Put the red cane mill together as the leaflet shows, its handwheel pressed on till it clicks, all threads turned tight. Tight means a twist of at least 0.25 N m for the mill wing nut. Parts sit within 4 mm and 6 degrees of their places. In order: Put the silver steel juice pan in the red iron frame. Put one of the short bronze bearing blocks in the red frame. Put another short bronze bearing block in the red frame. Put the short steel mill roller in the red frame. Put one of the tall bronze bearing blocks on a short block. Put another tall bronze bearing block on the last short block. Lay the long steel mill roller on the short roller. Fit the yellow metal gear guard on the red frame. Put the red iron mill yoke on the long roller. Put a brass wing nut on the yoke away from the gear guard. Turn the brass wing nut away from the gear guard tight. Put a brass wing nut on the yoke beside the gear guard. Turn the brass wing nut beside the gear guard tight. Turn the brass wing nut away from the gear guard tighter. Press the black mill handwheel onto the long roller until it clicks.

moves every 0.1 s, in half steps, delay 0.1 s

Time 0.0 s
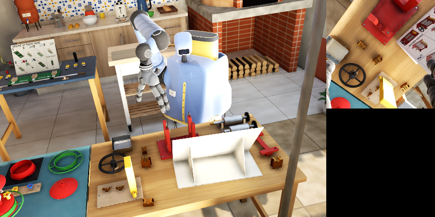C532 R467679539500600501575500434153t500408677i515590678m485590678e456605655

R502498502
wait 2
Re492498494
hold
Re484492493
Re480490493
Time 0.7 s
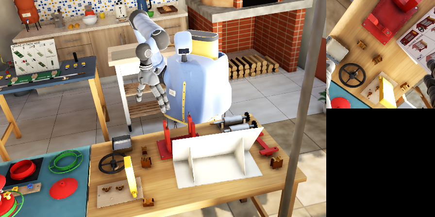C532 R467679539500600501575501434153t500408677i515590678m485590678e455604654

Re476486493
R502502502e476488493
Re474486493
Re472484491
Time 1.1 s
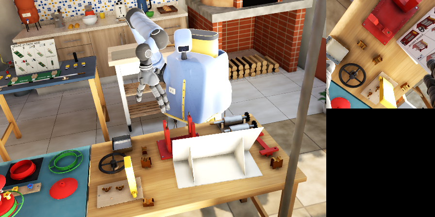C532 R467680539500600501575501434153t500408677i515590678m485590678e450601654

Re470482489
Re470480489
Re470480489
Re468478487
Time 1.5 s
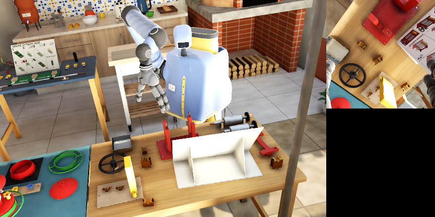C532 R467680539500600501575501434153t500408677i515590678m485590678e444596652

R502498500e468478487
Re468478487
Re468478487
Re468476487
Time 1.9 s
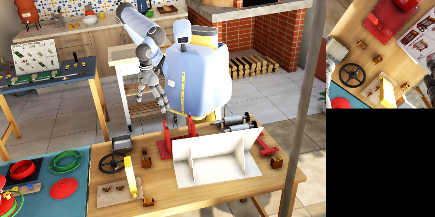C532 R467680539500600501575501434153t500408677i515590678m485590678e438591650

Re470476485
Re472478485
Re472478485
Re472478485
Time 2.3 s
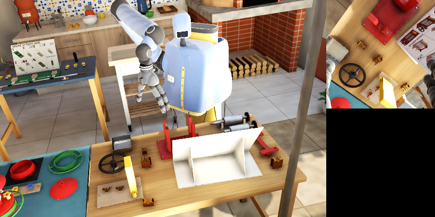C532 R467680539500600501575501434153t500408677i515590678m485590678e432585648

Re474478485
Re475480483
Re477480483
Re479480485
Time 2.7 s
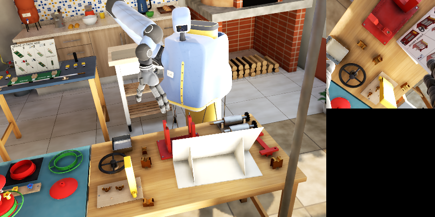C532 R467680539500600501575501434153t500408677i515590678m485590678e427580645

Re479480485
Re479480485
R502498500e481480483
Re481480483
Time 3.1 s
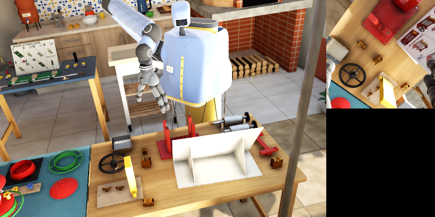C532 R467680539500600501575500434153t500408677i515590678m485590678e423575642

Re481480483
Re481480483
Re483480483
Re483480485
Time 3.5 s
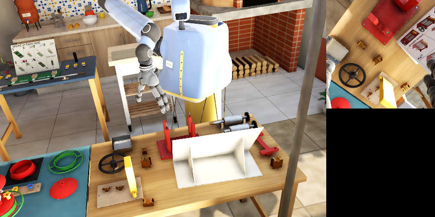C532 R467680539500600501575501434153t500408677i515590678m485590678e420570639

Re485482484
Re487482484
Re487482484
Re487484484
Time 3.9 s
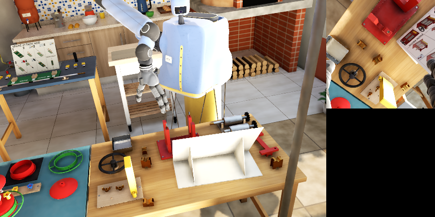C532 R467680539500600501575500434153t500408677i515590678m485590678e417565636

Re490488486
Re492490488
R502496500e494492488
Re494492490
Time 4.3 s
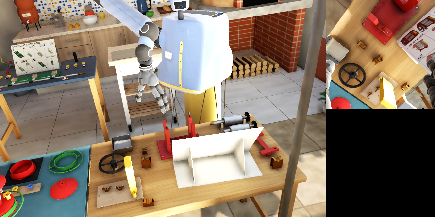C532 R467680539500600501575500434153t500408677i515590678m485590678e415562634

Re494494490
hold
R502496502e498496494
Re498498494
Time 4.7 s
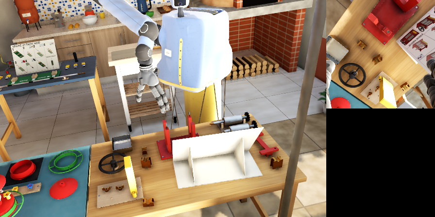C532 R467680539500600501575500434153t500408677i515590678m485590678e415561633

hold
hold
hold
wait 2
R498496502 B500500501
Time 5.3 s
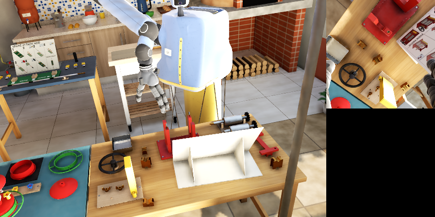C532 R466680539500600501575500434153t500408677i515590678m485590678e414560633

R494496504500502500500 B499501503
R490498504 B499501504
R488498504500502500500 B499501505
R482498506500502502500 B499501507
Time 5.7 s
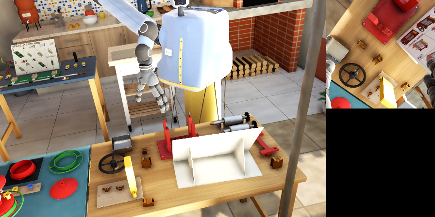C532 R466679539500600501575500434153t500408677i515590678m485590678e414560633

R478498508500504502500 B498502509
R476498510500504500500 B498502510
R472498510500504500500 B498503511
R466498510500506500500 B497503512
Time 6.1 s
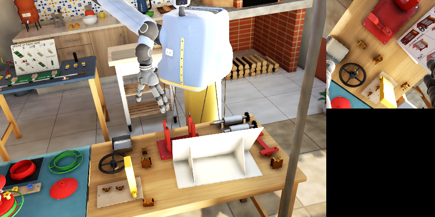C532 R466679539500600500575500434153t500408677i515590678m485590678e413560632

R464498512500506500500 B497503513
R462498515500506500500e476498516 B497503515
R456498515500506500500 B497504516
R455498514500506502500 B496504517
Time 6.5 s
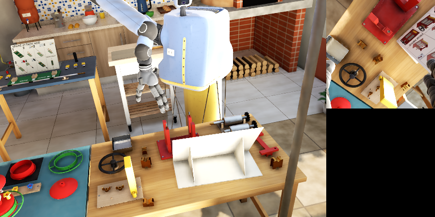C532 R466679539500600500575500434153t500408677i515590678m485590678e411560632

R449498515500508502500 B496504518
R449498519500508500500 B496504519
R444498520500508500500e464502525 B496504520
R444498519502508500500e468500525 B495504521
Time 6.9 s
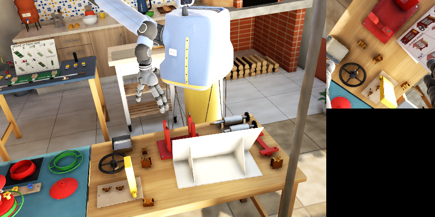C532 R466680539500600500575500434153t500408677i515590678m485590678e409560631

R444496518502508500500e465502524 B495505522
R441498521500510502500e460504527 B495505523
R438498522500510502500e460504529 B495505523
R436496522500510500500e459504530 B495505523
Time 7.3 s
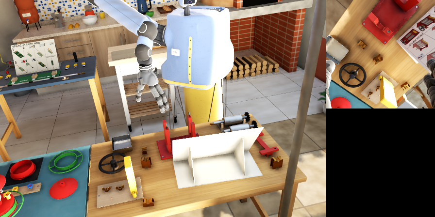C532 R466680539500600500575500434153t500408677i515590678m485590678e409560630

R431496522500510500500e456504531 B495505524
R430498523500510500500e457504531 B495506525
R432498522500510502500 B495506525
R433496522501510502500 B495505525
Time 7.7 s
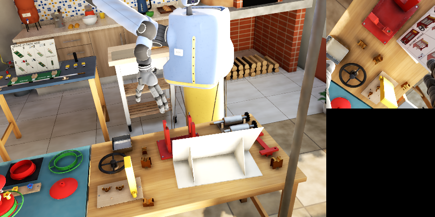C532 R466680539500600500575500433153t500408677i515590678m485590678e407560629

R432498524502510500500 B494505525
R431498525500510500500e455506536 B494506525
R430498526499510502500e458504536 B495506526
R434496523499510502500e460504534 B495505526
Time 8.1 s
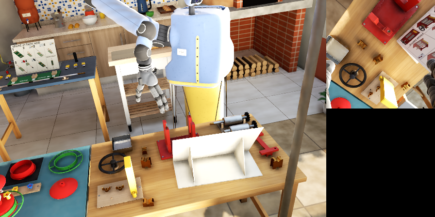C532 R466679539500600500575500434153t500408677i515590678m485590678e406561628

R431500523502510501500e457508534 B494505525
R432498525502510501500e456508533 B494506525
R431496523500510500500e457508535 B495506525
R435496522499510502500 B495505524
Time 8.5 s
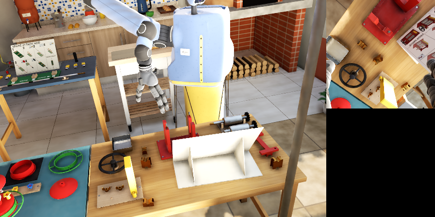C532 R466679539500600500575500434153t500408677i515590678m485590678e405562627

R437498521499510502500 B495505524
R438498523502508501500 B495505523
R440498521502508501500e464506530 B495505522
R440498520500508500500e465506532 B495505522
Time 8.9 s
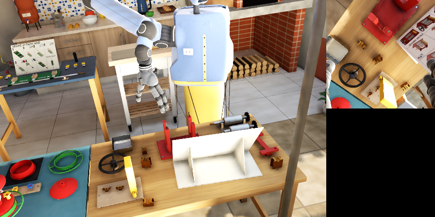C532 R466680539500600501575500434153t500408677i515590678m485590678e404563626

R445496520499508502500 B496505521
R446496522499508502500 B496504520
R449496518502508501500 B496504519
R451498518502508501500 B496504518
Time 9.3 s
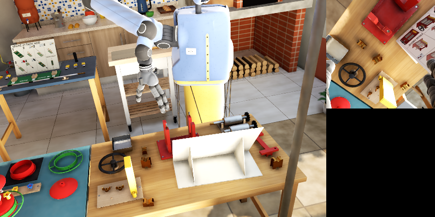C532 R466679539500600500575500434153t500408677i515590678m485590678e404565626

R456498516500508500500e474506524 B496504517
R460498516499506502500 B497503516
R463496515499506502500 B497503514
R464498513 B497503513
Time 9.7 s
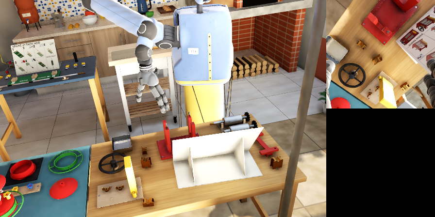C532 R466679539500600500575500434153t500408677i515590678m485590678e404566626

R466498512502504501500 B497503512
R472496510502504501500 B498502511
R477496509500504500500 B498502509
R482496509500504500500 B498502508
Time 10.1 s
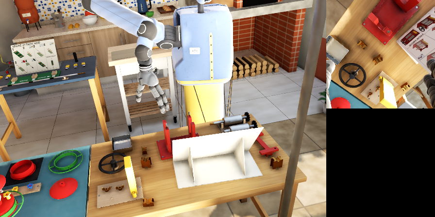C532 R466680539500600501575500434153t500408677i515590678m485590678e403567626

R484498509 B499502507
R488496506499502502500e495500507 B499501505
R493498503 B499501504
R497496505
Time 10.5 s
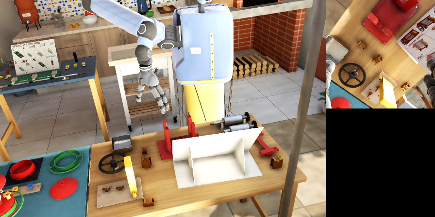C532 R467680538500600500575500434153t500408677i515590678m485590678e404567626

hold
hold
hold
E491501
R503496502 E468505
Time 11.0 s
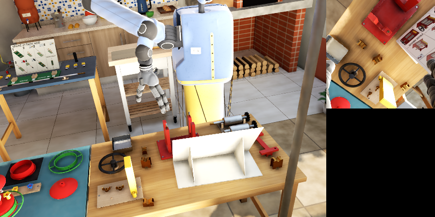C532 R466680539500600500575500434153t500408677i515590678m485590678e404567626

E434510
E401515
E375518
E363520
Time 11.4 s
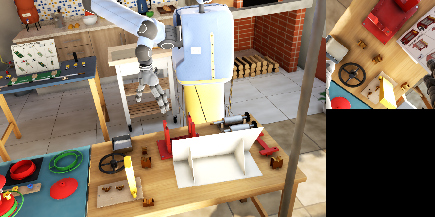C532 R466679539500600500575500434153t500408677i515590678m485590678e404567626

E365520
E383517
E413513
hold
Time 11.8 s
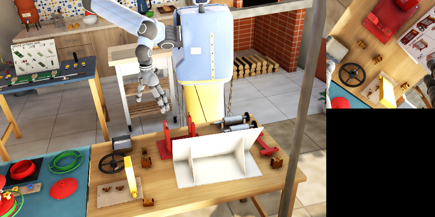C532 R466679539500600500575500434153t500408677i515590678m485590678e404567626

hold
hold
hold
hold
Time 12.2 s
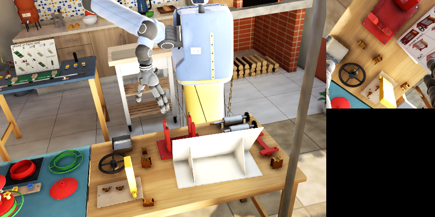C532 R466679539500600500575500434153t500408677i515590678m485590678e404567626

hold
hold
R498502507500492500500t500505500i500495500m500495500
R493508511500482500500t500508503i500494502m500494502
R486520515500472500500t500502500i500498500m500498500
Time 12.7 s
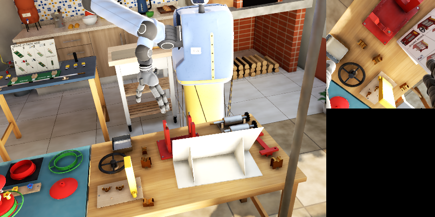C532 R465681539500600500579500439151t500412677i515586679m485586679e403568626

R483528517500466500500t500507502i500495501m500495501
R479532518500462500500t500518504i500486503m500486503e479514512
R477532519498462501500t500501500i500499500m500499500e477516512
R476530521498462501500t500508501i500493501m500493501e463540509
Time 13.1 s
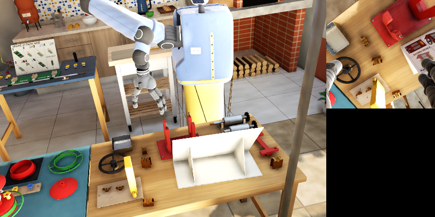C532 R461687543500600500592500462131t500425681i515577681m485577681e399570629

R472530523500462500500t500488496i500508497m500508497e456550509
R469530521500462500500
R471530521500462500500
R473528520501462502500
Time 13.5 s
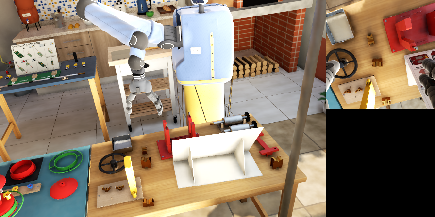C532 R454695547500600500599500490148t500414677i515584678m485584678e391578632

R473528520499464503500
R471528521498464501500e464542517
R469528521500462500500e459550516
R467526520500462500500
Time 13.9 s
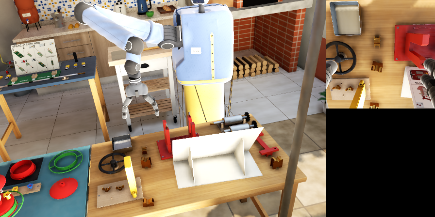C532 R447701551500600500598500518150t500412677i515585678m485585678e384584635

R471524521500462500500
R473524520501462502500
R471526521501464502500
R471526521500462500500
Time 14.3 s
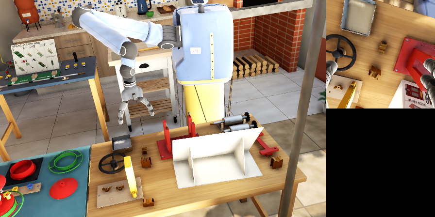C532 R441707555500600500590500544150t500412677i515585678m485585678e380589639

R469526521498462501500e467548522
R469526521498462501500e467550522
R469526519500464500500
R471524519501464502500
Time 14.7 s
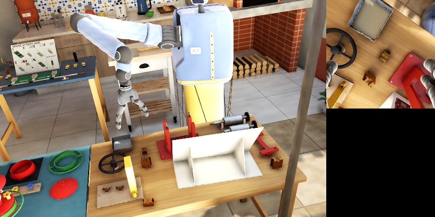C532 R433713559501600500574500568150t500412677i515585678m485585678e374597645

R473524520501462502500
R473524520500462500500
R472526518500464500500
R472526518498462501500e476544523
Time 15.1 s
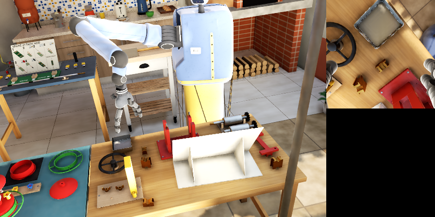C532 R427719562500600500552500585150t500412677i515585678m485585678e370601649

R474526517498462501500e478548521
R477526519500462500500
R478526516501464502500
R479528518499462503500
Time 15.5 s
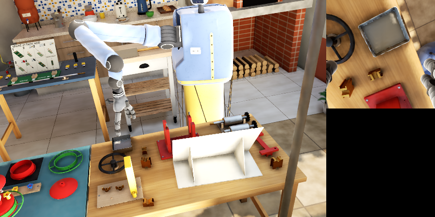C532 R421726566500600500526500597150t500412677i515585678m485585678e366609653

R481528517498462501500
R483530517500462500500e483544517
R484530514500464500500e484546514
R488532513501468502500
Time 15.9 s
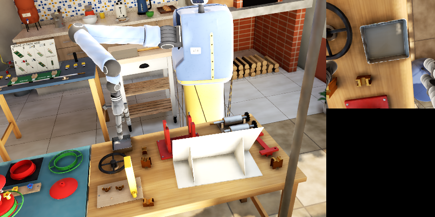C532 R417733569500600500498500600150t500412677i515585678m485585678e363616657

R493528511500472500500
R497524510500478500500
R498518507498486501500e494524506
R501510504
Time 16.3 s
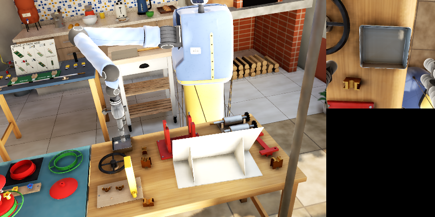C532 R415739570500600500481500598150t500412677i515585678m485585678e361620658

R503502501500498500500
hold
hold
hold
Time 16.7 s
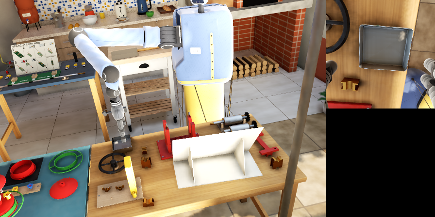C532 R415739570500600500480500598150t500412677i515585678m485585678e361620658

hold
R503496503
R506494504
hold
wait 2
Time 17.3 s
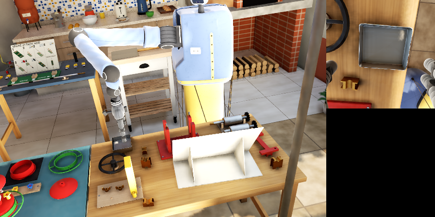C532 R416739570500600500480500598150t500412677i515585678m485585678e361620658

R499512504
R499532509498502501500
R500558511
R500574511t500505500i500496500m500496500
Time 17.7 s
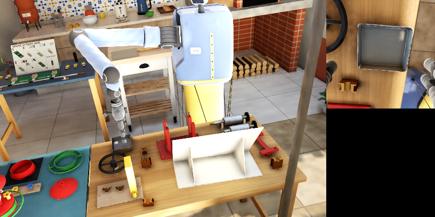C532 R416744571500600500481500598150t500412677i515585678m485585678e361623658

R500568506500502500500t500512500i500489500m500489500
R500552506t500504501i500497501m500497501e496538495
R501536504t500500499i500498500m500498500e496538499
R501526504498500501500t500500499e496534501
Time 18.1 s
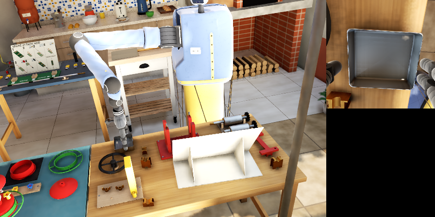C532 R415758572500600501482499598137t500420677i515579679m485579679e361630655

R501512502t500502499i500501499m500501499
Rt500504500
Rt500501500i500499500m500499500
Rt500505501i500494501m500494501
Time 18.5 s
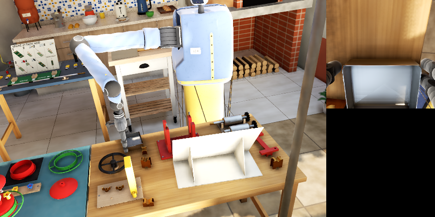C532 R415761572500600500482500598136t500422677i515580678m485580678e360632656

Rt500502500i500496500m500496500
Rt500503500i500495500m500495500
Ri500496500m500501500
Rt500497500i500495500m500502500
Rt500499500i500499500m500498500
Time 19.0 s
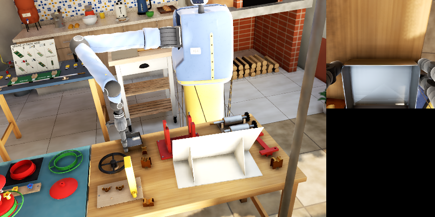C532 R415761572500600500482500598129t500424677i515574678m485577678e360632656

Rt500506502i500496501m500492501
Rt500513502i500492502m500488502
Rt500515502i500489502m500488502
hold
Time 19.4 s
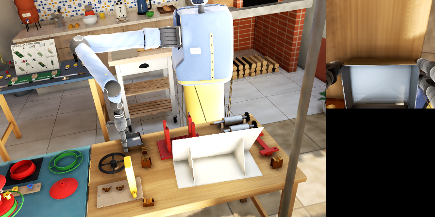C532 R415761572500600500482500598126t500425677i515572679m485574678e360632656

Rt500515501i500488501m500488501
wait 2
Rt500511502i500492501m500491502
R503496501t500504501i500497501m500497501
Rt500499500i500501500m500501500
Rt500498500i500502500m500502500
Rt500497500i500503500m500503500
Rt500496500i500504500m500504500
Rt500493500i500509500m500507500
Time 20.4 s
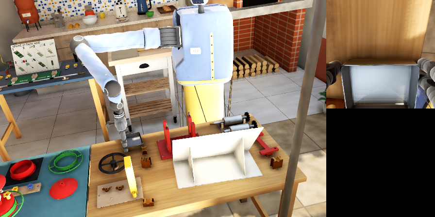C532 R415761572500600500482500598134t500421677i515575679m485577678e360632656

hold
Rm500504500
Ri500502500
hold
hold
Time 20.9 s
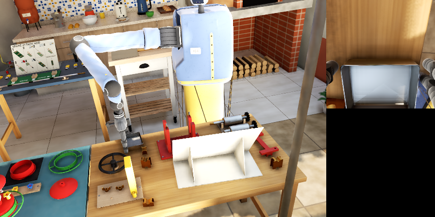C532 R415761572500600500482500598147t500415677i515584678m485584678e360632656

R505498502
R519498506500498500500e501514496
R535496509500496500500e501522491
R546496511500494500500
R551496514500494500500t500505500i500497500m500496500
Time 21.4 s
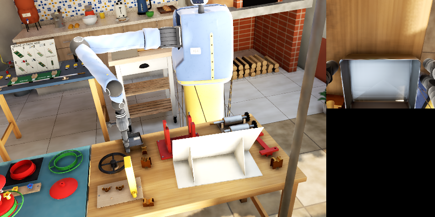C532 R420761574500600500480500598147t500415677i515584678m485584678e361634654

R547498513500494500500t500506500i500490500m500495500
R540498511m500495500
R530498508500496500500t500503500i500497499m500495500
R521496505i500499499m500495500
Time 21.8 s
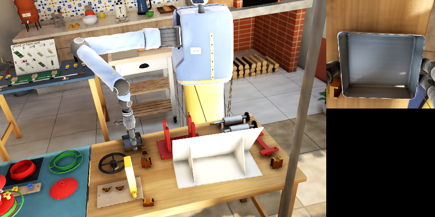C532 R429761576500600500476500597133t500421677i515574679m485578678e362634650

R512496504t500502500
Rt500503500i500499500
Rt500501501i500497501m500498501
Rt500508501i500492501m500493501
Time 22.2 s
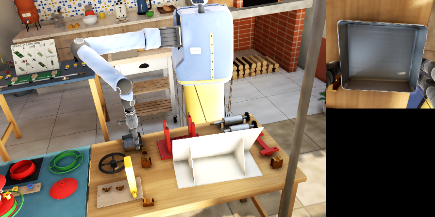C532 R431761576500600500475500597129t500423677i515574678m485574678e362634649

Rt500514502i500487501m500488501
Rt500515502i500488501m500488501
Rt500515502i500487501m500488501
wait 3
R503476501
